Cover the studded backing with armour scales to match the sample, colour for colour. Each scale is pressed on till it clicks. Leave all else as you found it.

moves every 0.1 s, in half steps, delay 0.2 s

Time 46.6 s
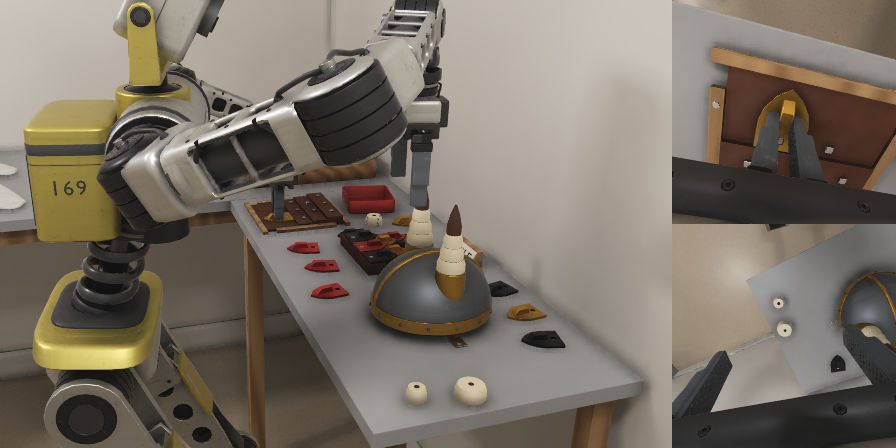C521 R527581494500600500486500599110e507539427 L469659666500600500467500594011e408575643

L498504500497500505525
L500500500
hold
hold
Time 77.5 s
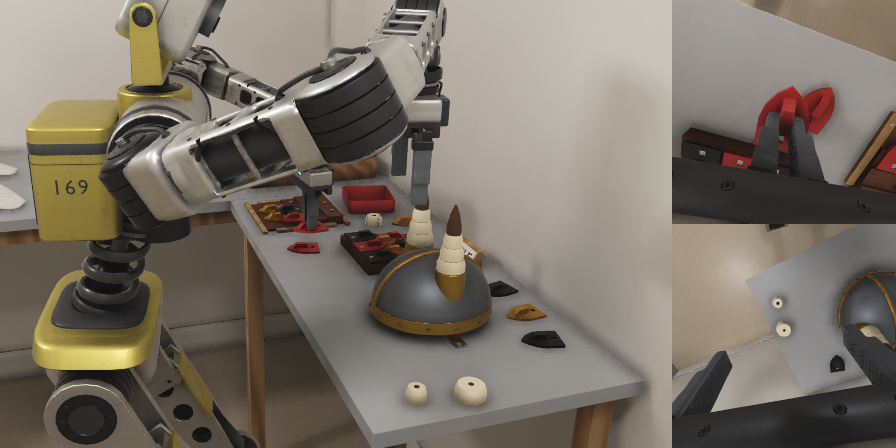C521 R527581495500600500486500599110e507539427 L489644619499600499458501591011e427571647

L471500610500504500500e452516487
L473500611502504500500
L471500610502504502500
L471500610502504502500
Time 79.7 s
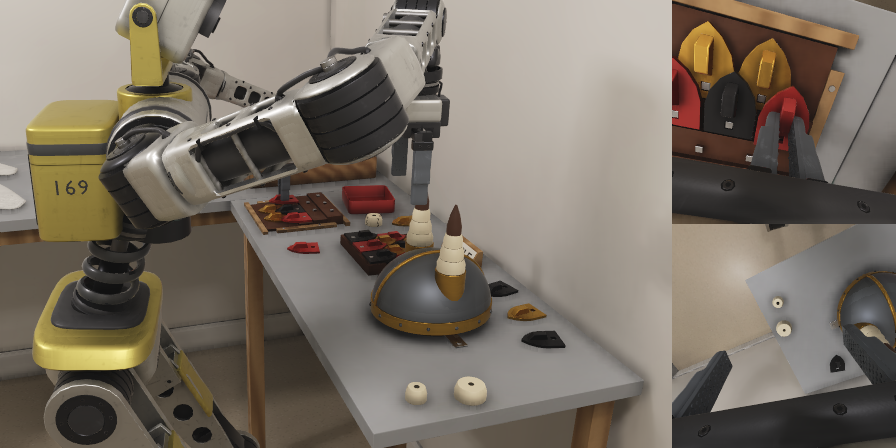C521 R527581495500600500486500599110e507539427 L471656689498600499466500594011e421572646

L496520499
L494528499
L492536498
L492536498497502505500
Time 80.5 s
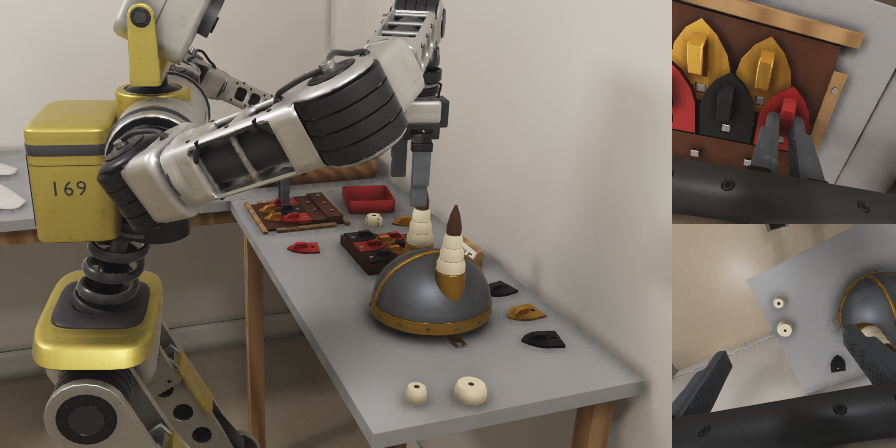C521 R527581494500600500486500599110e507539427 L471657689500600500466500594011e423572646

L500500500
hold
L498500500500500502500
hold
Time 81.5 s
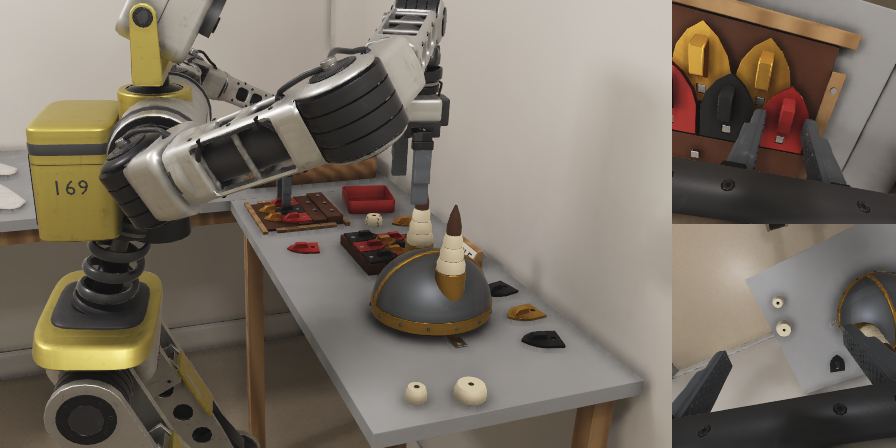C521 R527581495500600500486500599110e507539427 L471657689498600499466500594036e422572646

L502466509500484500500
L505472515500474498500
L509484525500470498500
L511494531500468498500
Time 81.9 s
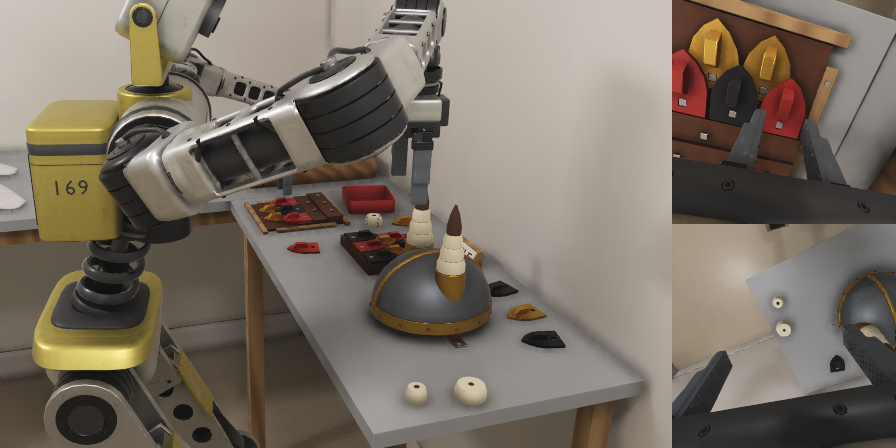C521 R527581495500600500486500599110e507539427 L471650690498600499461500592036e420571646

L512500536502468500500
L510500537502468500500
L511500533502472500500
L508500528500476498500
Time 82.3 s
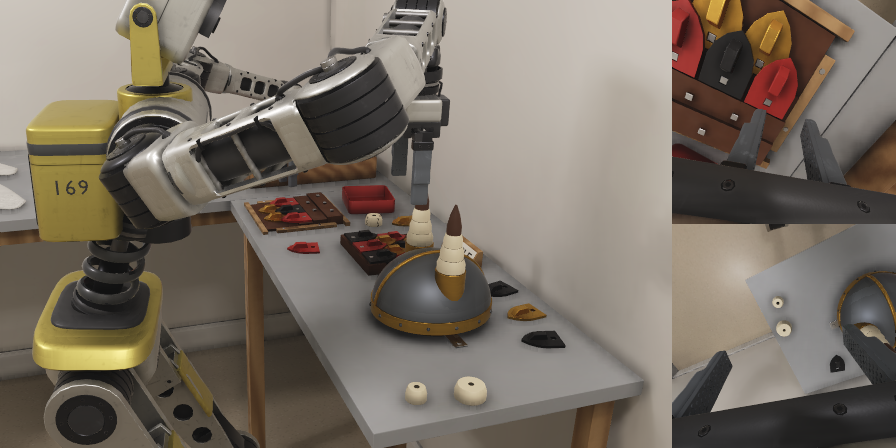C521 R527581495500600500486500599110e507539427 L473648696499600499441500581036e426571647

L508502520500482498500
L505502515502486500500
hold
L500500502500498500500
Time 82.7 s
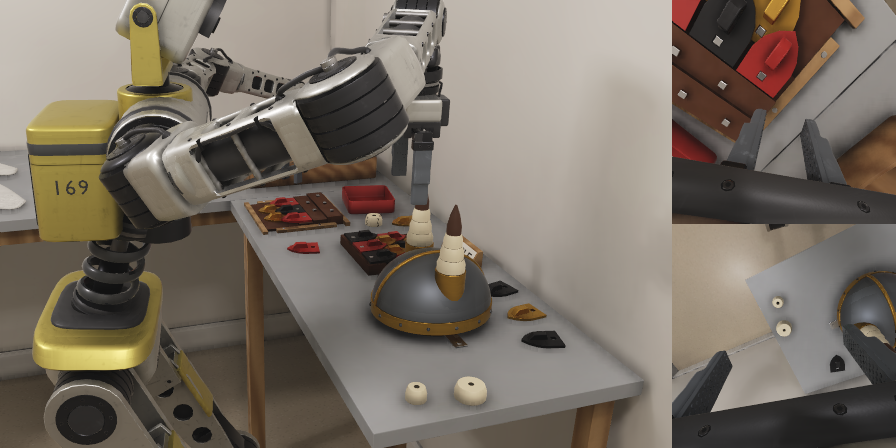C521 R527581495500600500486500599110e507539427 L475648702500600499427500568036e434572647

hold
hold
B500500499
B500500491
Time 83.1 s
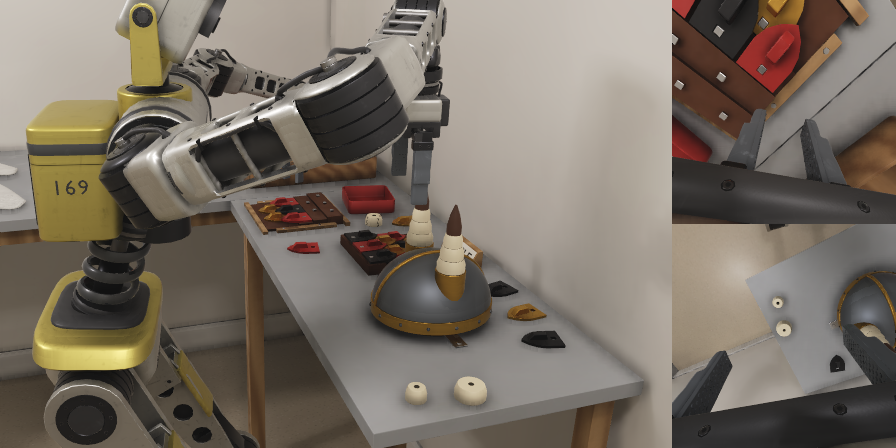C521 R527581495500600500486500599110e507539427 L475648703500600500425500566036e435572647

B500500477
R500500498 L504498499 B500500460
B500500446
L504500499 B500500436
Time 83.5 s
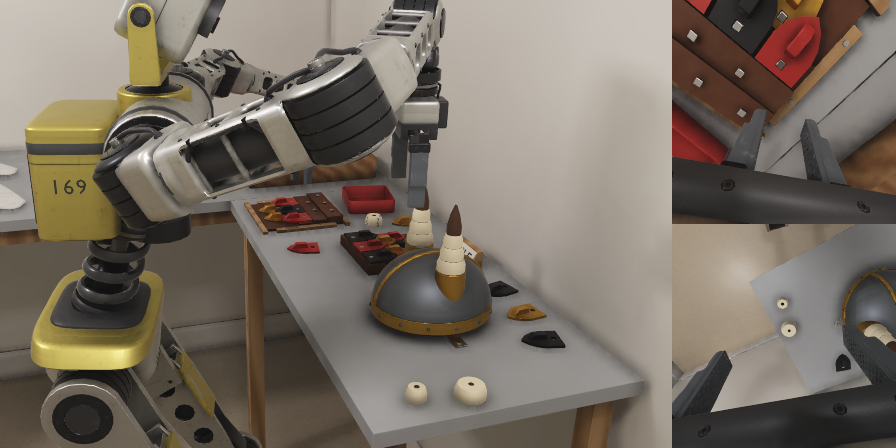C521 R526581490500600500490500600110e504539425 L483648701500600500428500569036e439572647

R498500498 B500500432
B500500431
B500500436
B500500445
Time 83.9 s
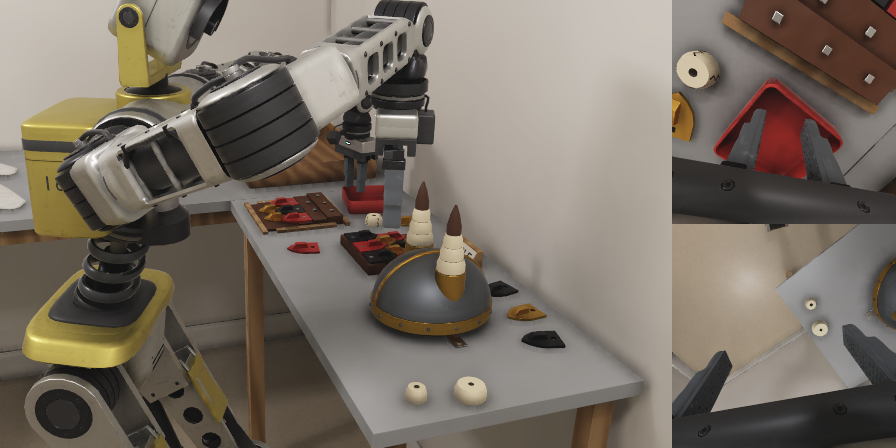C521 R519581472500600500509500600110e486539412 L518648687500600500442500582036e463572643

B500500458
R502500502 B500500473
L498500502
R502500502 L497500503
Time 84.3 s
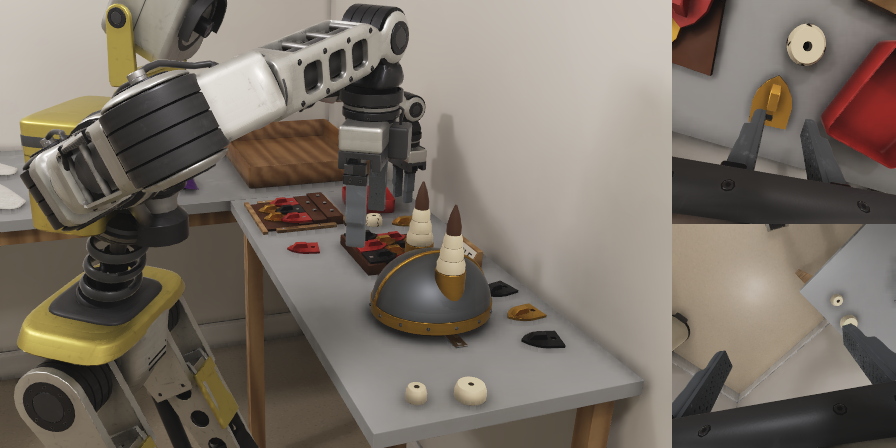C521 R512581459500600500524500597110e468539404 L543648671499600500456500590036e484572635

L497500503
hold
hold
hold
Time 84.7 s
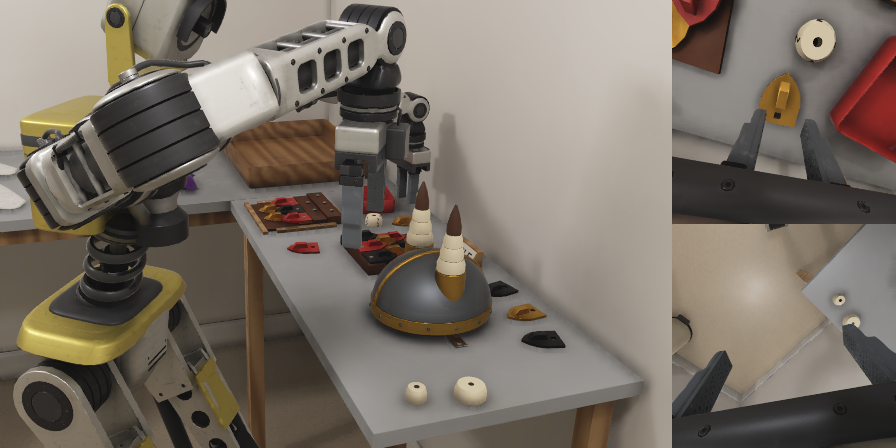C521 R511581458500600500525500597110e466539403 L544648671500600500456500590036e485572634

L500504500
L499522496
L500540492500502500500
L501550494
L500546498
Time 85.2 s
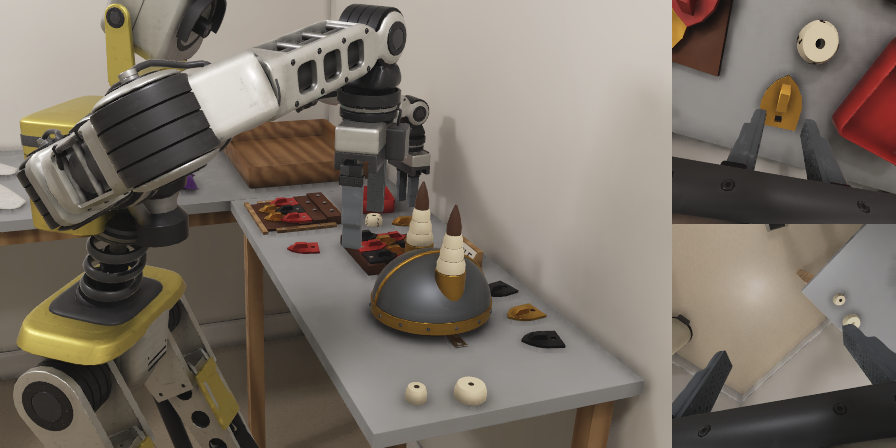C521 R511581458500600500525500597110e466539404 L544651670500600500456500590036e486572634

L500534500
L500520500
L500510500
hold
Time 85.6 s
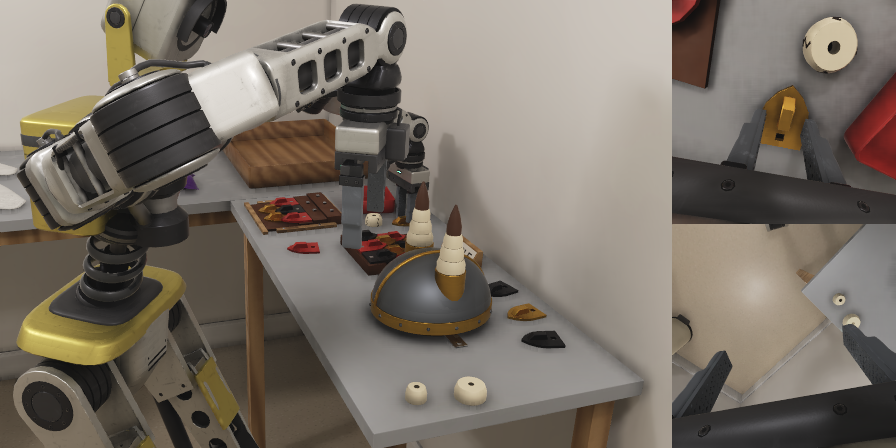C521 R511581458500600500525500597110e466539403 L544659669500600500457500590036e489575632

hold
L500500500500500500464
hold
hold
hold
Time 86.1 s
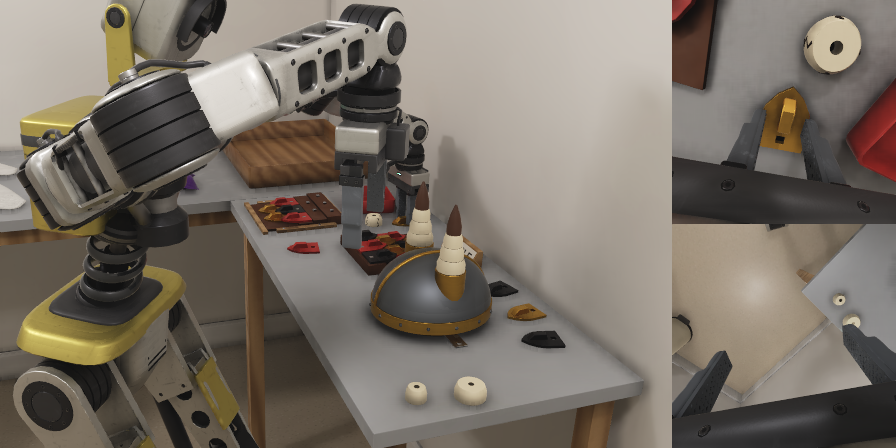C521 R511581458500600500525500597110e466539403 L544660669500600500457500590024e490576632

hold
hold
L500476500
L496452499
L482430500500502500500
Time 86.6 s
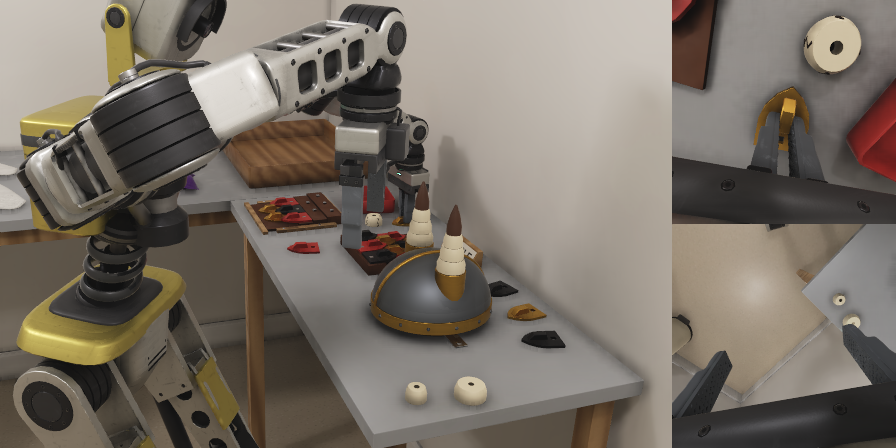C521 R511581458500600500525500597110e466539403 L544660669500600500457500590011e490576632

L463426502
L434446503500504500500
L411476504500506500500
L400494506e392508516
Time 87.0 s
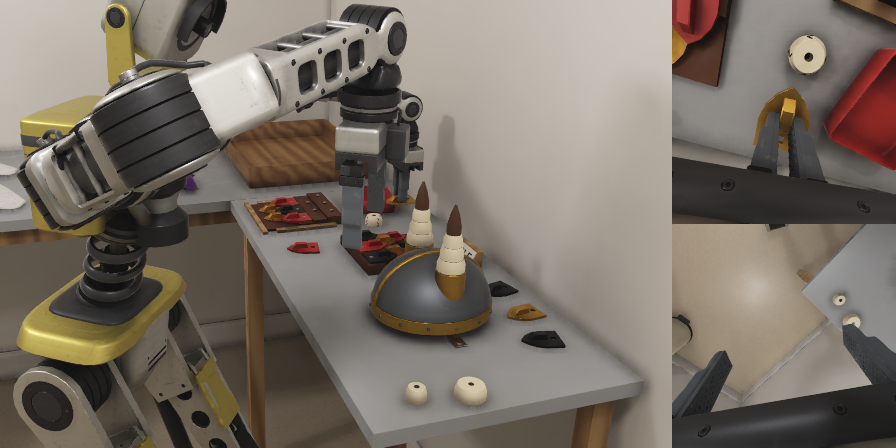C521 R511581458500600500525500597110e466539404 L538645670500600500458500591011e479571637

L398500506498504502500
L399502504498506502500
L398500506500506502500
L398500506500504502500
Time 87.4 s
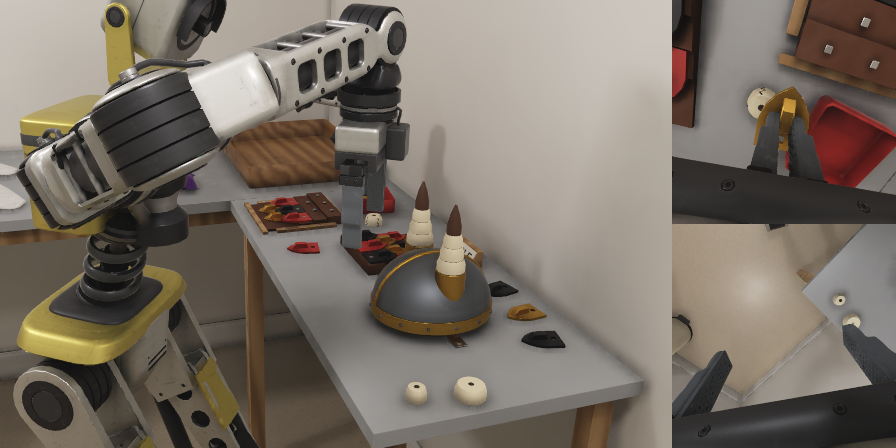C521 R511581458500600500525500597110e466539403 L517644671500600500462500592011e456572641

L400502506500504502500
L408510506500504502500e426502481
L423518505500504502500
L448532503
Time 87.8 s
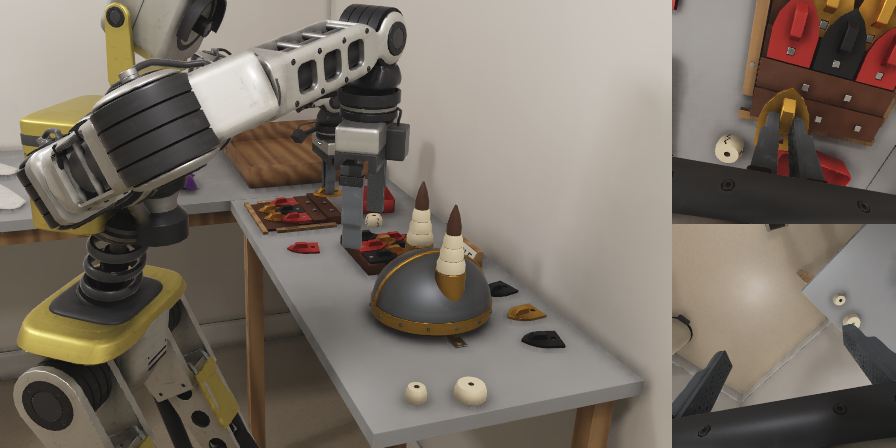C521 R511581458500600500525500597110e466539403 L495644672499600500465499594011e437571639

L471540502
L489534502
L496522501
hold
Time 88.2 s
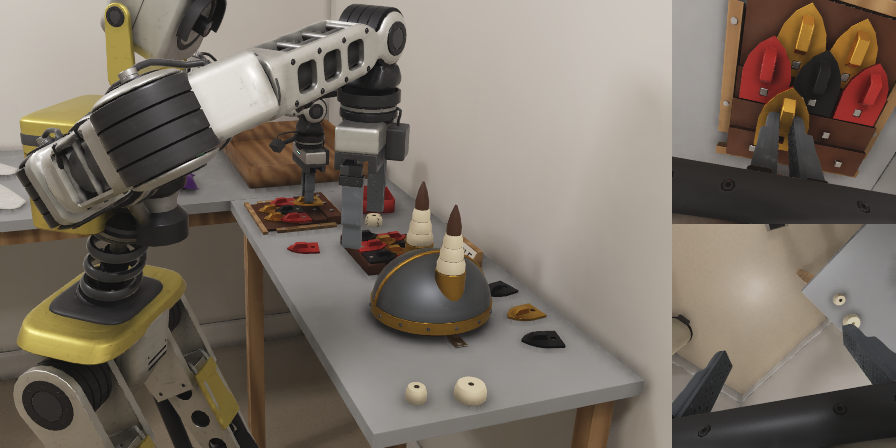C521 R511581458500600500525500597110e466539403 L486651673498600500466500594011e429572636

hold
L502500500
hold
hold
L500506500498502500500
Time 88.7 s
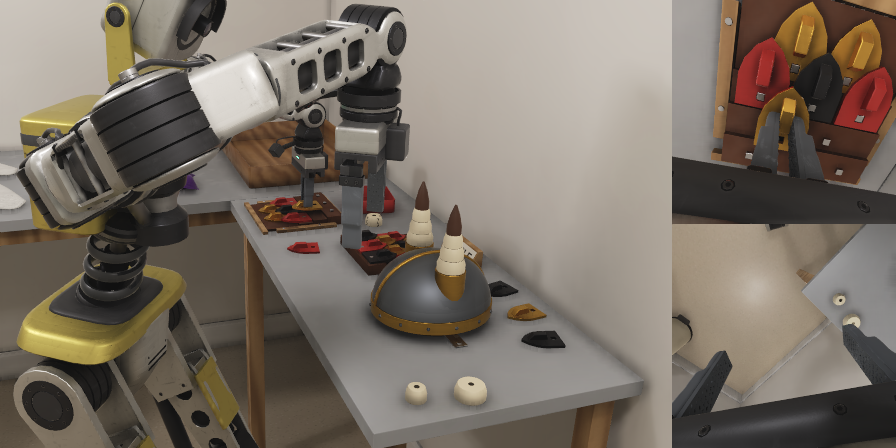C521 R511581458500600500525500597110e466539403 L485653673498600500466499594011e429573637

L500510498
L502514498
L500514500
L498516502
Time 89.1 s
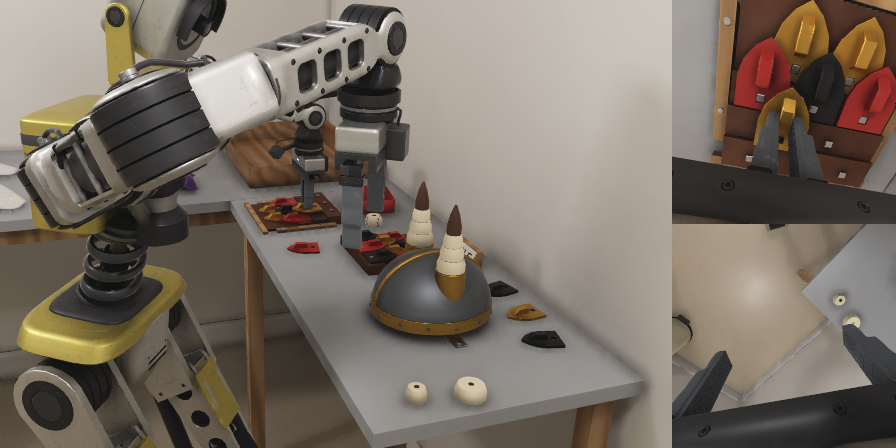C521 R511581458500600500525500597110e466539403 L486654673498600499467500594011e430574637

L498520500
L496526499
L494534499
hold
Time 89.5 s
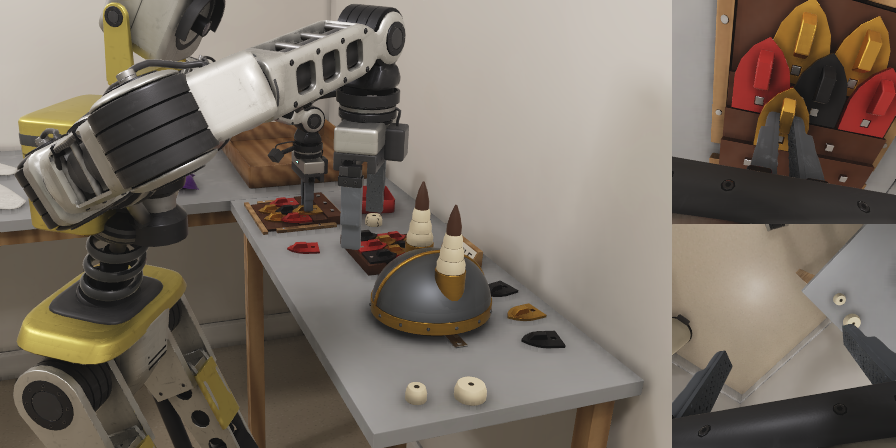C521 R511581458500600500525500597110e466538403 L486656673500600500467500594011e430574637

hold
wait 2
L498516500
L500502502497500503525
L500500500
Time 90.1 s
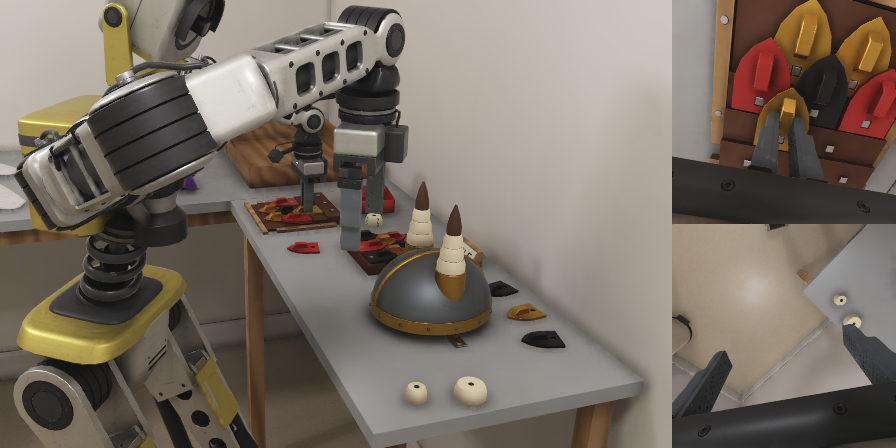C521 R511581457500600500525500597110e466539403 L486656673500600500467500594011e430574637

L500500500
hold
hold
hold
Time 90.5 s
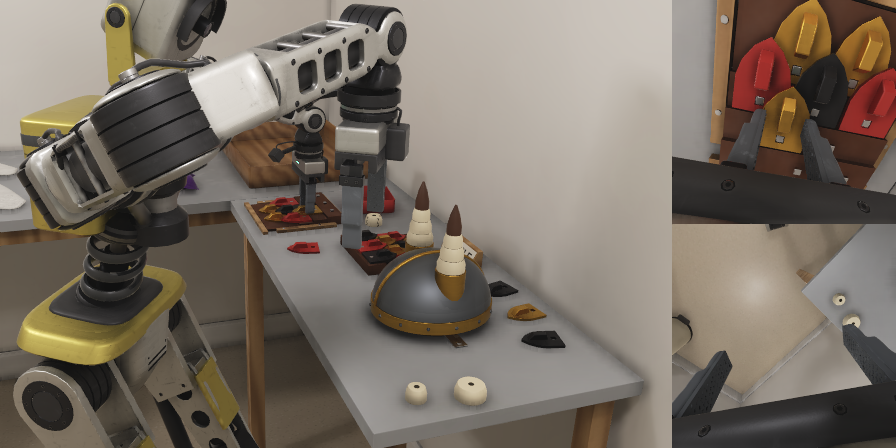C521 R511581458500600500525500597110e466539403 L486656673499600499467500594036e430574637

L504474499
L515450497e496490499
L546444488e515492505
L579454479500498500500
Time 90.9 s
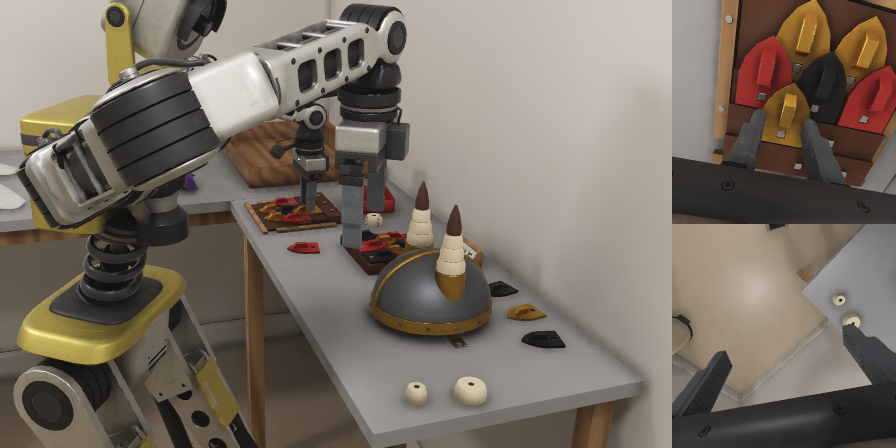C521 R511581458500600500525500597110e466538403 L486652673499600499467501594036e430573637

L600472474
L607488471500498500500
L609496471500498500500
L609500471500498500500
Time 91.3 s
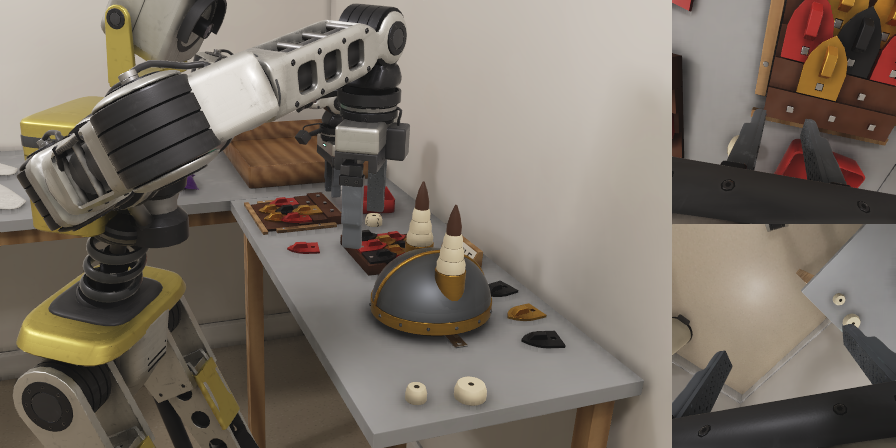C521 R511581458500600500525500597110e466539404 L503644668498600499466501594036e438571639

L610500468500498500500
L607500463502498500500
L602498456
L598498446500498498500
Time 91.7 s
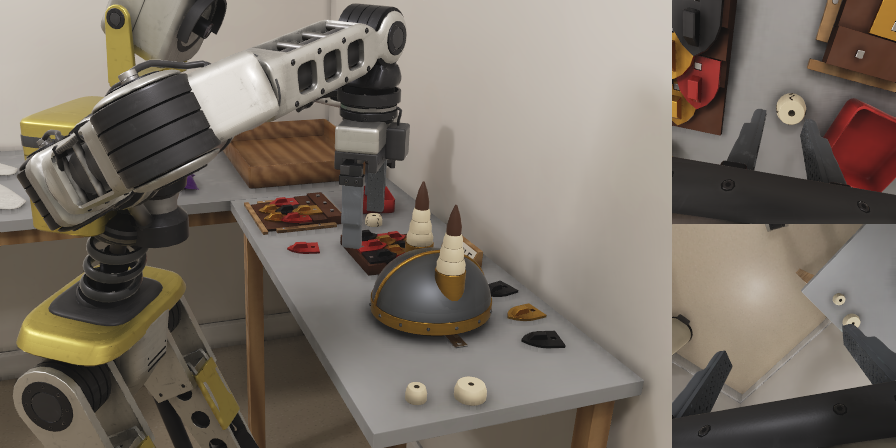C521 R511581458500600500525500597110e466539404 L527644661498600499464500593036e459571641

L594496437
L588494430500498498500
L577494421e567496474
L571494414500498498500e563492473
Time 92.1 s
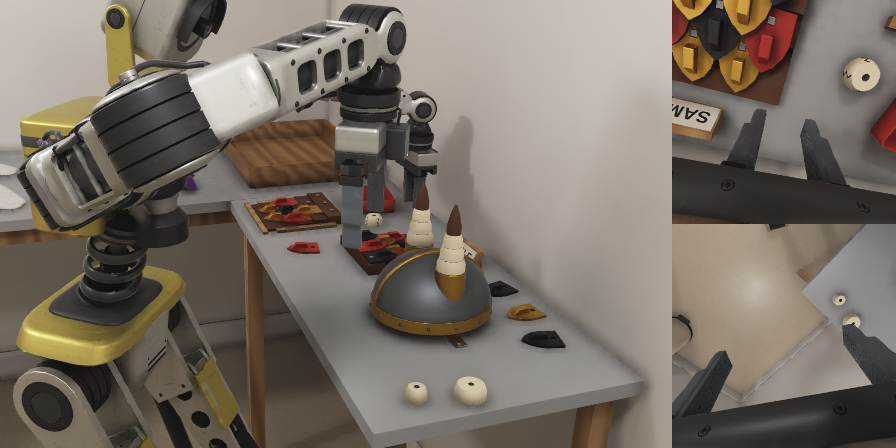C521 R511581458500600500525500597110e466539404 L548643649498600499463500593036e478571637

L562494407500498498500e558494472
L555492402500498500500e554496471
L548490398500498500500e547496472
L542490397e546496469
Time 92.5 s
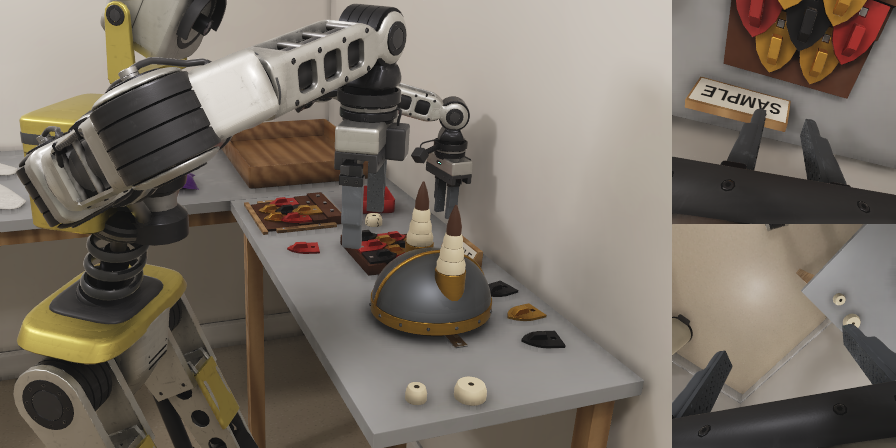C521 R511581458500600500525500597110e466538403 L562642630499600500462500592036e491570631

L538492396500498500500e546494461
L538490394e549490458
L538492394500498498500
L538494394
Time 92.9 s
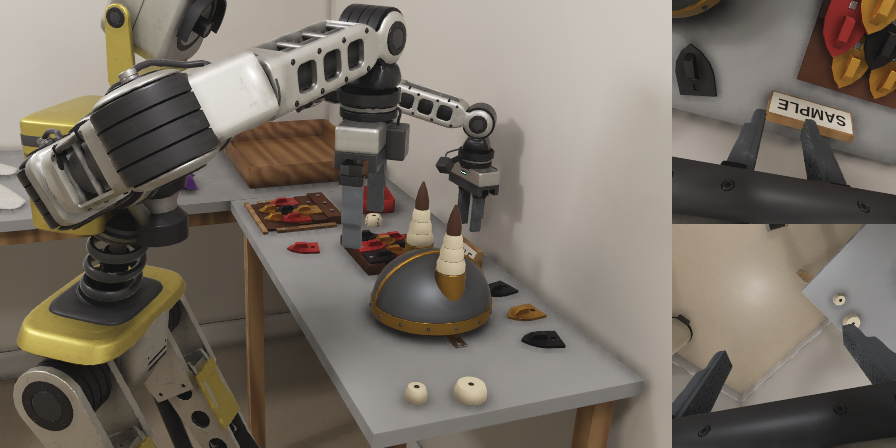C521 R511581458500600500525500597110e466539403 L571640607499600500460500592036e502569624

L538496394498498500500
L538500394498496500500
L538506394
L536514397
